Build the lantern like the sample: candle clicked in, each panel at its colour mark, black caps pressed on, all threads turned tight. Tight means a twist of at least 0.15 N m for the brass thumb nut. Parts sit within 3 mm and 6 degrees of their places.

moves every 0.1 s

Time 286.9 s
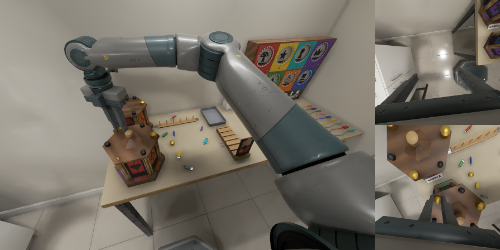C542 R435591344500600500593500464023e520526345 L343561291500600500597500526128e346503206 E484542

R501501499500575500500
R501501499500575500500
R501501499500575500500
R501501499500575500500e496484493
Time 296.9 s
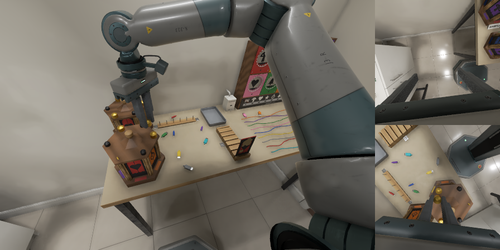C542 R464578337500600500456500410024e550504342 L343561291500600500597500526128e346503206 E484542

R493495488500474500500
R493495488499474500500
R494495489500474500500
R494496490500475500500
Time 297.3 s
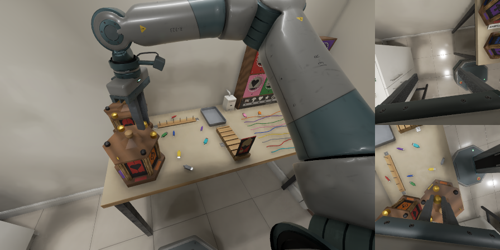C542 R462577334500600500483500401024e547506342 L343561291500600500597500526128e346503206 E484542

R494496489500475500500
R494497489500474500500
R493497489500474500500
R493498489500474500500e489505501
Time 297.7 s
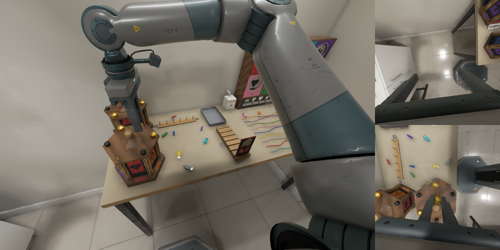C542 R459577330500600500512500401024e544508343 L343561291500600500597500526128e346503206 E484542

R493498489500475500500e489504501
R494498489500475500500e489505501
R494499489500474500500e489507502
R494499489500474500500e489508502
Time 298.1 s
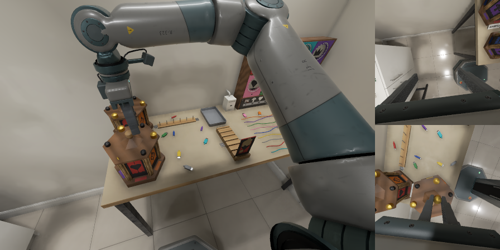C542 R457577327500600500539500408024e541509343 L343561291500600500597500526128e346503206 E484542

R493499489500474500500e488508501
R493499489500475500500e488508501
R493499489499475500500e488508501
R493499488499474500500
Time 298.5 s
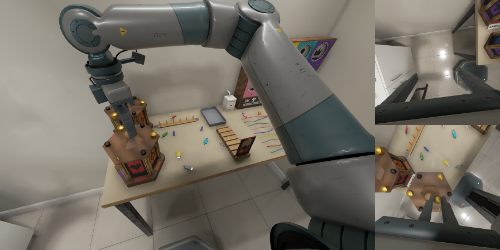C542 R454576324500600500563500423024e537511344 L343561291500600500597500526128e346503206 E484542

R494499489500474500500
R494499489500474500500
R494499489500476501500
R496500492500483500500
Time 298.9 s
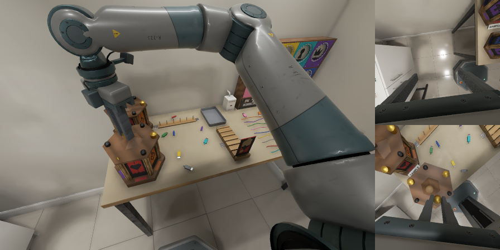C542 R452577321500600500582500443024e534513344 L343561291500600500597500526128e346503206 E484542

R498500495500490500500
hold
R501499499
hold
hold
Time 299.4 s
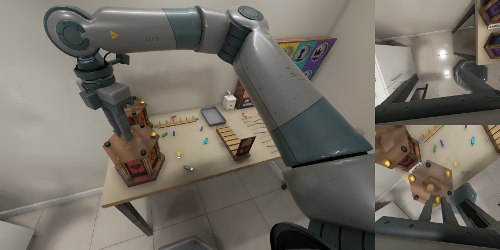C542 R451577320500600500585500448024e533514344 L343561291500600500597500526128e346503206 E484542

R499500496500492500500
R497501493500484500500
R494502490500478500500
R494503489500476500500
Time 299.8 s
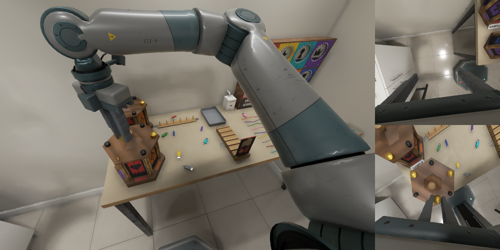C542 R450577319500600500591500460024e531516344 L343561291500600500597500526128e346503206 E484542

R493504489500475500500
R494505489500474501500
R494507489500474501500
R494508489500474500500
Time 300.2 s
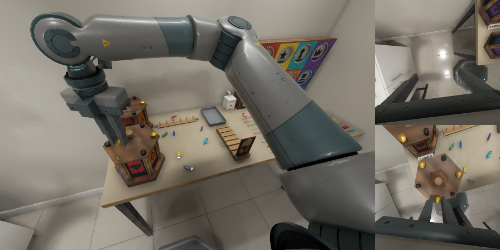C542 R448579316500600500599500487024e527519345 L343561291500600500597500526128e346503206 E484542

R493509489500475500500
R493510489500475500500e486511499
R493511489500475500500e487511499
R494512489500476500500
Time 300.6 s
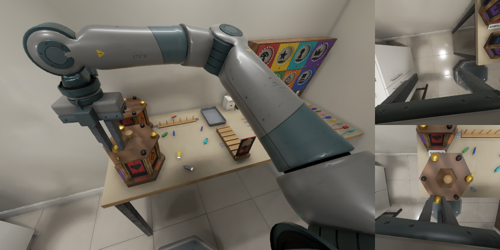C542 R445582312500600500599500515024e523523345 L343561291500600500597500526128e346503206 E484542

R496510492500483500500
hold
hold
hold
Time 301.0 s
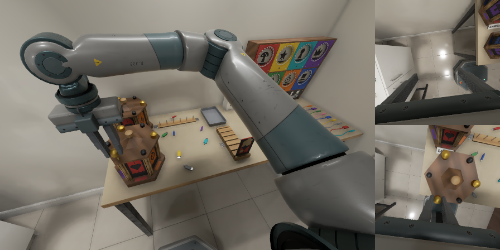C542 R444585311500600500596500529024e521525345 L343561291500600500597500526128e346503206 E484542

hold
hold
R501502499
R501506499
R501510499
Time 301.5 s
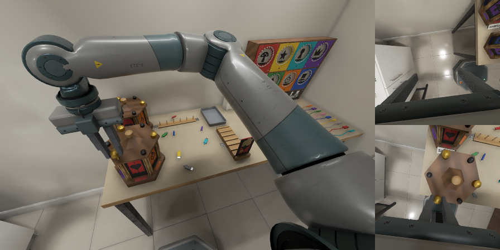C542 R444586311500600500596500529024e521525345 L343561291500600500597500526128e346503206 E484542

R501513499
R501513499
R501511500
R501507500
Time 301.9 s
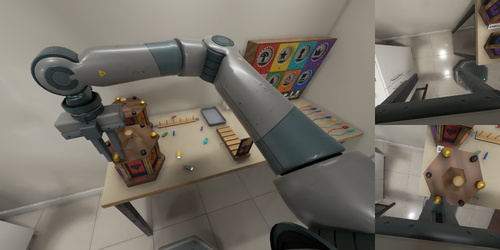C542 R444590311501600500596499529024e521528345 L343561291500600500597500526128e346503206 E484542

hold
hold
hold
R501501499500521501500
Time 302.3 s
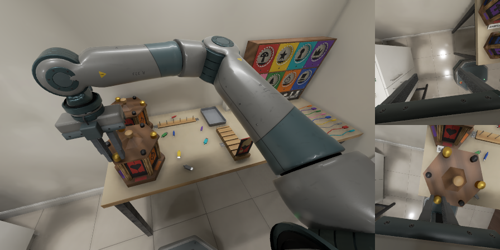C542 R444591311501600500596499528024e520528346 L343561291500600500597500526128e346503206 E484542

R501501499500542501500
R501501499500559501500
R501501499500566501500e503483496
R501501499500569500500
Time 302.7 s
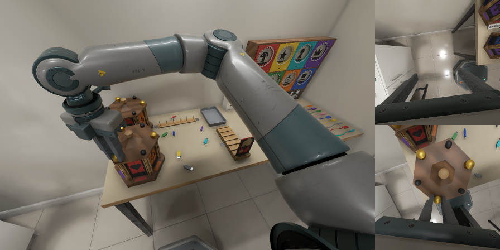C542 R444591311500600500595500469024e521525345 L343561291500600500597500526128e346503206 E484542

R501501499500570500500
R501501499500571500500
R501501499501571500500
R501501499501571500500e501478492
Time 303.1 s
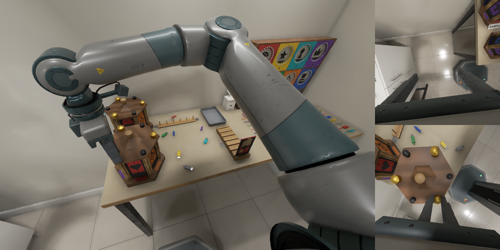C542 R443591311500600500546500411024e522519343 L343561291500600500597500526128e346503206 E484542

R501501499501570500500
R501501499500570500500
R501501500500570500500
R501501500501571500500e499475487
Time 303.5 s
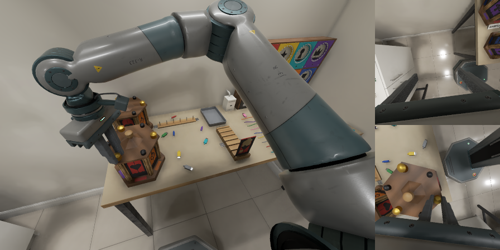C542 R444591311500600500472500404024e522512340 L343561291500600500597500526128e346503206 E484542

R501501500501571500500
R501501500501571500500
R501501500501570500500
R501501500501570500500e496472482
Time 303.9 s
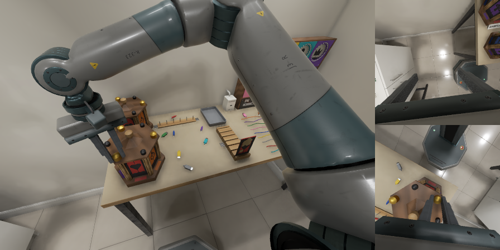C542 R443590311500600500413500450024e522503336 L343561291500600500597500526128e346503206 E484542

R501501500500571500500
R501501500500571500500
R501501500500571500500
R501501500500570500500
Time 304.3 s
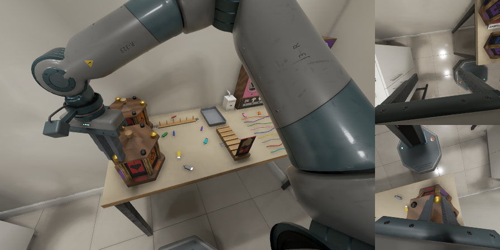C542 R443591311500600500403500524024e522494330 L343561291500600500597500526128e346503206 E484542

R501501500500567500500
R501501500501549500500
R501501500501529500500
hold
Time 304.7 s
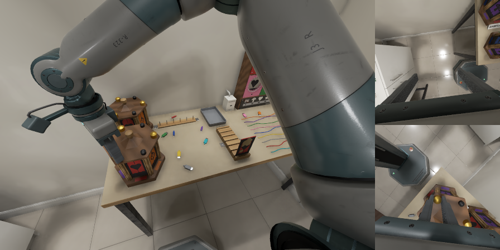C542 R443591311500600500427500568024e520487324 L343561291500600500597500526128e346503206 E484542

hold
hold
hold
R502501500500501500510
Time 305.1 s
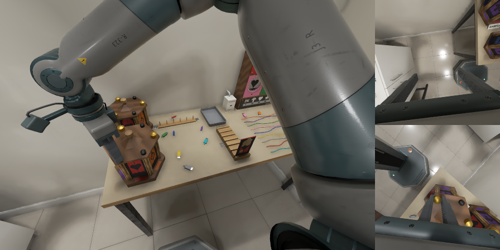C542 R443591311500600500429500570024e520487323 L343561291500600500597500526128e346503206 E484542

hold
hold
R501499499
R501498499500496500500
